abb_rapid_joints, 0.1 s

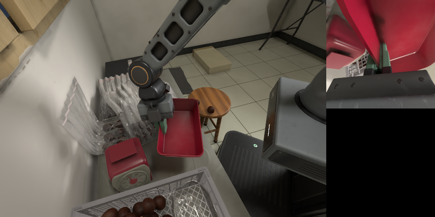R joints -24 48 91 20 54 76, 464 240 703, -29 18 -94, -89 -42 20, 3. Torso joints 367. Camera 309 464 1089, 37 -57 -74, -87 -49 -6
MoveAbsJ [-24.2,48.4,91.1,20.5,54.0,76.3], vmax, fine, tool0;
g_MoveTo 2.6;
Set_torso [367.2];

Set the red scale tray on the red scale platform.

MoveAbsJ [-23.8,49.2,88.6,22.7,53.3,84.0], vmax, fine, tool0;
g_MoveTo 3.2;
